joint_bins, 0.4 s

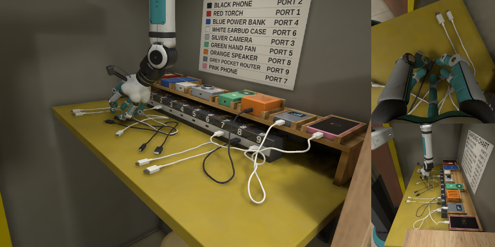R joints -6 74 104 70 41 -68, 403 190 38, -26 59 -76, 97 15 -20, 33, tips 0 -24 147, 23 -7 146, 15 20 146, -14 19 147, -23 -8 146. Torso joints 964. Base. Camera 28 -582 300, 62 71 -34, 77 -64 5

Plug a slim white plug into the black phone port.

129 137 122 133 127 122 40 128 133 128 124 129 128 126 125 128 130 124 128 132 129 128 128 128 128 128
